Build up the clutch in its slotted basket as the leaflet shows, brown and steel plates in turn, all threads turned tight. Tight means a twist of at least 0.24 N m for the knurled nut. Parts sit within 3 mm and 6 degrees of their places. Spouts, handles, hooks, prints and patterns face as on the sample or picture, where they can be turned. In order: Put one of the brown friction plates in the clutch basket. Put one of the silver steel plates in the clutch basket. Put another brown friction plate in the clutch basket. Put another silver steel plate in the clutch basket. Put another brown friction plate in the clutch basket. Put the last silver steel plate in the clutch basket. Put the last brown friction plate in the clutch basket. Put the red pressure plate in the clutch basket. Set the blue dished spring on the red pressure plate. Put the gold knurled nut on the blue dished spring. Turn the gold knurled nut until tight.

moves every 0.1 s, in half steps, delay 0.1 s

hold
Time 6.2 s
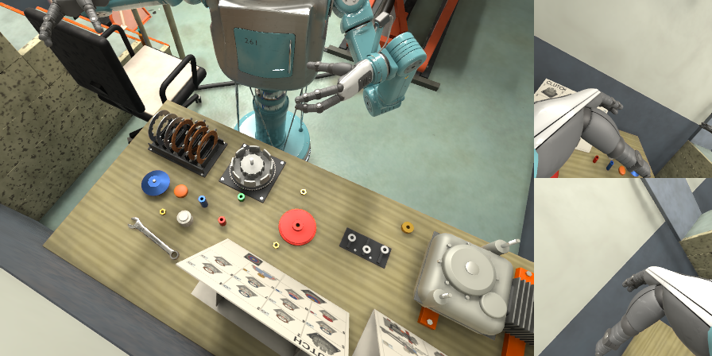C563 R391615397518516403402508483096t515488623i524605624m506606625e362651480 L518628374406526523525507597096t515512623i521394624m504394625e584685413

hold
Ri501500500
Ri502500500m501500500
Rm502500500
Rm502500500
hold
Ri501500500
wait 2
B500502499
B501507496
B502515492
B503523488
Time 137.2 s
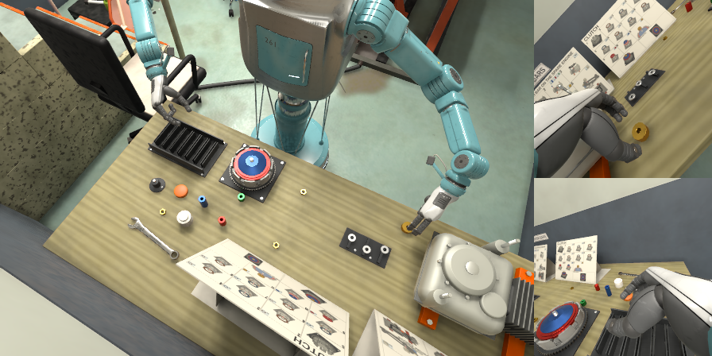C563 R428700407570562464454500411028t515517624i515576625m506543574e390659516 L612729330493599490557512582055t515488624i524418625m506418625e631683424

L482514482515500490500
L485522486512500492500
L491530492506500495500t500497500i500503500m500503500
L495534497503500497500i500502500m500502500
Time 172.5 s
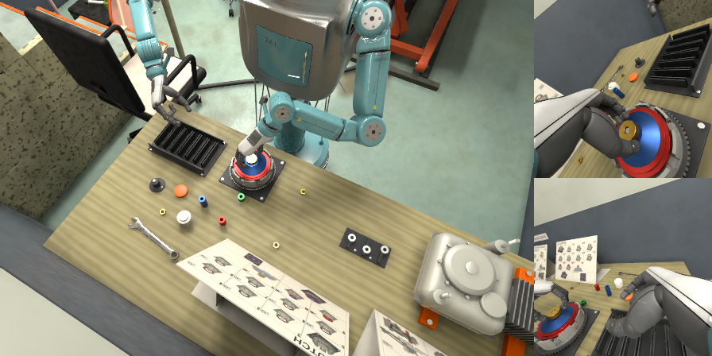C563 R428700407570562464454500411028t515517624i515576625m506543574e390659516 L483719379500600500579500561040t516481624i524426626m506426625e571696391

Li500506500m500505500
Lt500501500i500507500m500505500
Li500507500m500505500
Lt500499500i500502499m500501500
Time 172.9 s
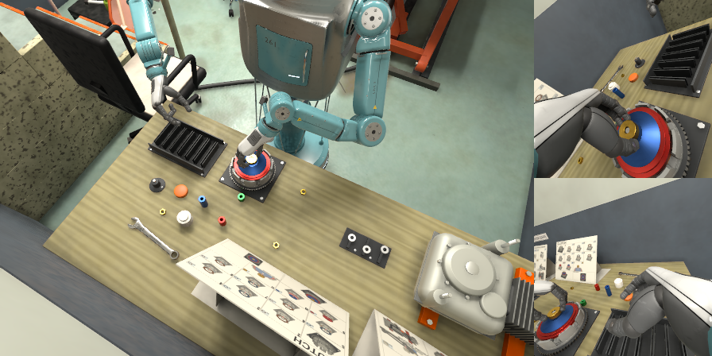C563 R428700407570562464454500411028t515517624i515576625m506543574e390659516 L483719379500600500580500561033t516481624i524433626m506432625e571696391

Lt501482496i498508497m500506497
Lt503467490i497515495m499513494
Lt504458483i497521492m499518491
L500500500t504460484m499518492
Lt504460484i497522492m500519492
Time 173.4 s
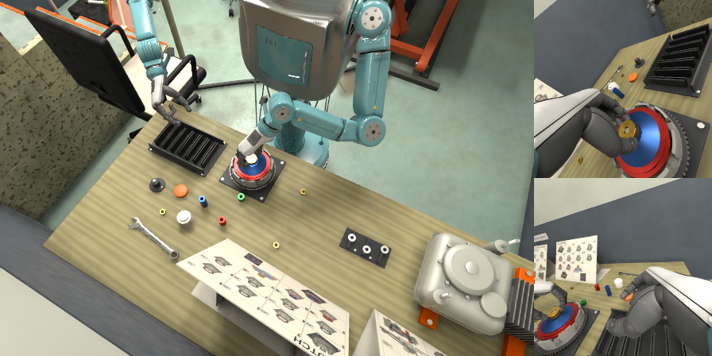C563 R428700407570562464454500411028t515517624i515576625m506543574e390659516 L483719379500600500580500561028t516477624i524434625m506433624e571696391

L500500500500502500500
L500500500500516500500t504460483
L500500500500532500500
L500500500500542500500
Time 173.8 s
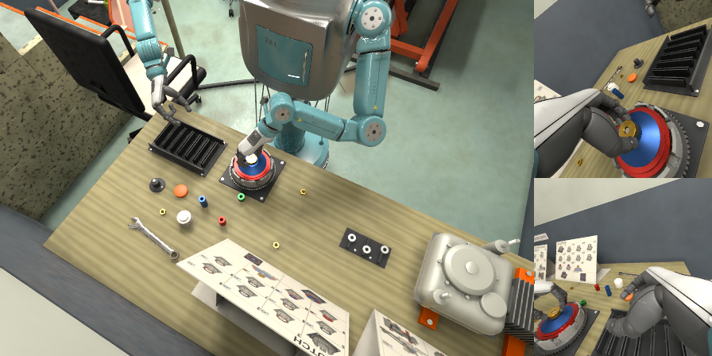C563 R428700407570562464454500411028t515517624i515576625m506543574e390659516 L483719379500600500582500557028t516477624i525435625m507433625e572696390

L500500500500542500500
L500500500500542500500
L500500500500542500500
L500500500500542500500
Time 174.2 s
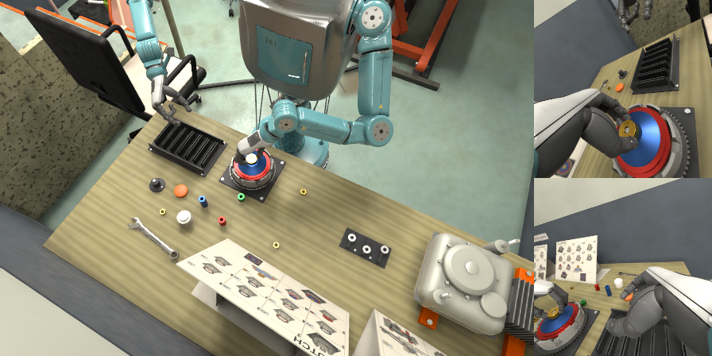C563 R428700407570562464454500411028t515517624i515576625m506543574e390659516 L483719379500600500595500530028t516477624i525435625m508433625e575692387

L500500497500538500500
L500500497500524500500
hold
L500500500
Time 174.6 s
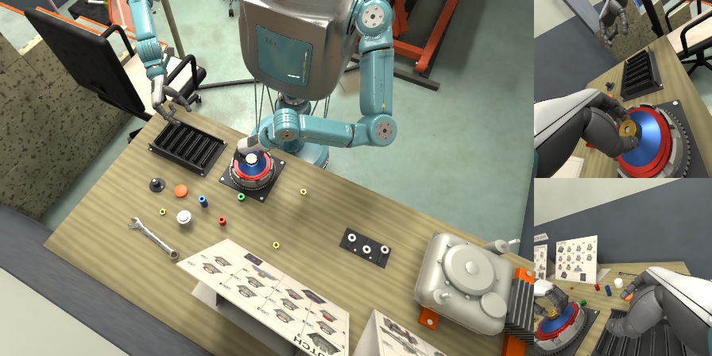C563 R428700407570562464454500411028t515517624i515576625m506543574e390659516 L483719379500600500600500505028t517477624i525434625m508434625e576689385

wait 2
Lt500478494i498511497m499510497
Lt501500500i500501500m500501500
Lt500501500i500499500m500499500
Lt500501500i500499500m500499500
Lt500501500i500498500m500498500
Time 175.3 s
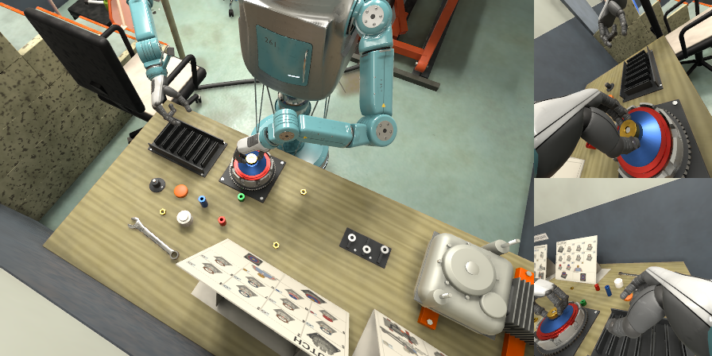C563 R428700407570562464454500411028t515517624i515576625m506543574e390659516 L483719379500600500600500505032t518479624i525433626m507432625e576689385

Lt500502500i500498500m500497500
Lt499506499i499490499m500491499
Lt498507500i499490500m499490500
Lt498504500i499492500m499493500
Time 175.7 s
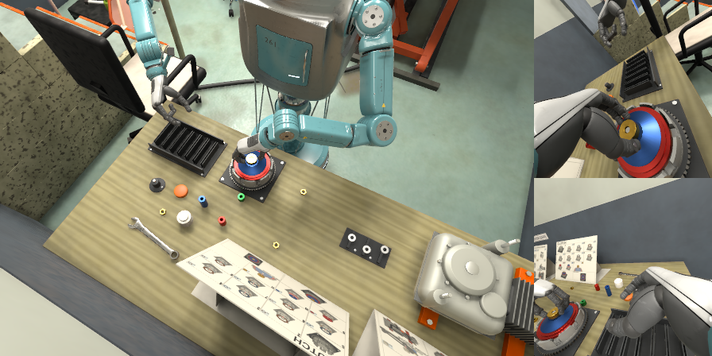C563 R428700407570562464454500411028t515517624i515576625m506543574e390659516 L483719379500600500600500505042t517483624i525426625m507426625e576689385

hold
hold
Lt499499500
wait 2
L500500500500468500500
L500500500500434500500
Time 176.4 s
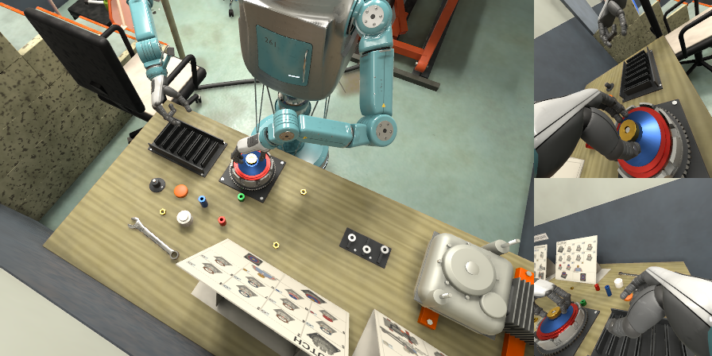C563 R428700407570562464454500411028t515517624i515576625m506543574e390659516 L483719379500600500600500505049t515485624i524421626m507421625e576689385

L500500500500418500500
L500500500498420501500
L500500500498448501500
hold
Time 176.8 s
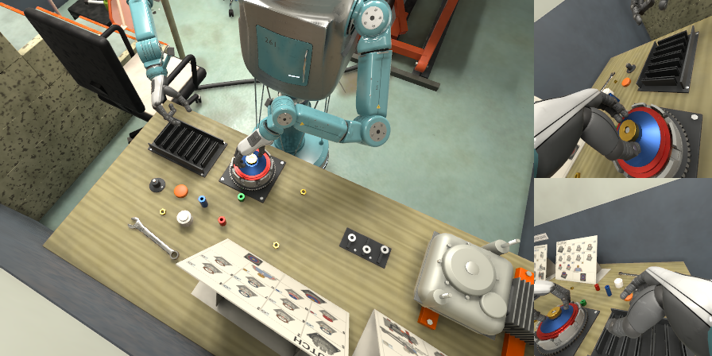C563 R428700407570562464454500411028t515517624i515576625m506543574e390659516 L483719379500600500584500554049t515485624i524421626m507421625e573695390

L500500500
Lt500497500i500503500m500502500
Lt500495500i500505500m500505500
Lt500495500i500506500
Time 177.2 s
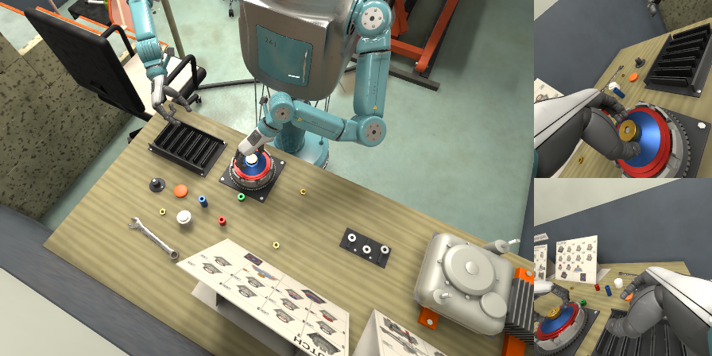C563 R428700407570562464454500411028t515517624i515576625m506543574e390659516 L483719379500600500579500561048t515485624i524421626m507421625e572696390

Lt500496500i500506499m500505500
Lt500496500i500506499m500505500
Li500505500m500505500
Lt500501500m500505500
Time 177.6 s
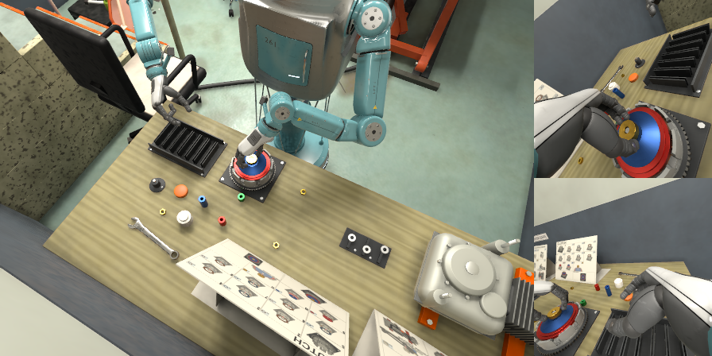C563 R428700407570562464454500411028t515517624i515576625m506543574e390659516 L483719379500600500580500561036t515480624i524429625m506428625e572696390

Li500504500m500505500
Li500505500m500502500
Lt500499500i500501500
Lt501483497i499507498m500507497
Lt503469491i498514495m499514494
Lt502470491
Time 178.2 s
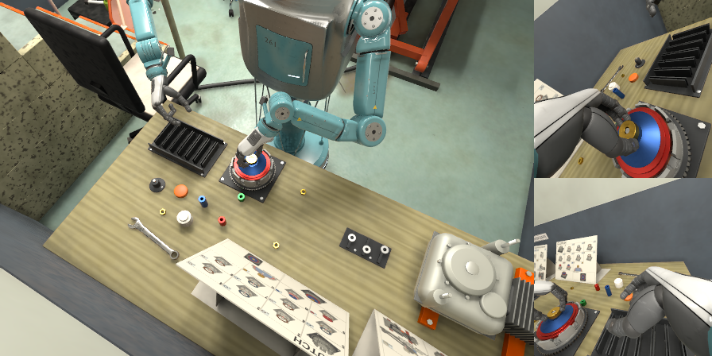C563 R428700407570562464454500411028t515517624i515576625m506543574e390659516 L483719379500600500580500561029t516478624i524434625m506433625e572696390

Lt502471491i498515496m499515495
L500500500500502500500t502471491
L500500500500516500500
L500500500500532500500t502468489i497516494m500515493
L500500500500542500500t503464487i497518494m500517493
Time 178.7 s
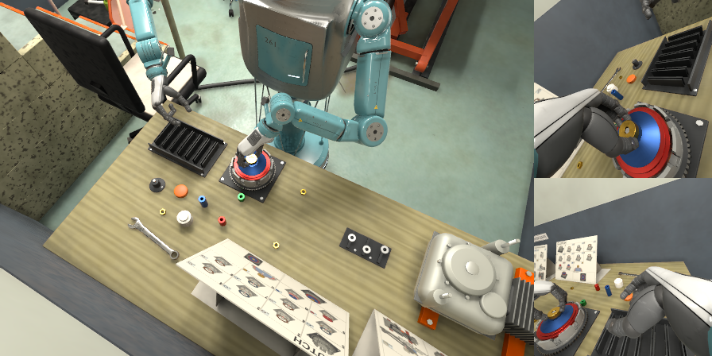C563 R428700407570562464454500411028t515517624i515576625m506543574e390659516 L483719379500600500584500554028t516478624i525435626m506434625e572695390

L500500500500542500500t503461484i497520492m500519491
L500500500500542500500t502459483m499519491
L500500500500542500500
L500500500500542500500i496520492
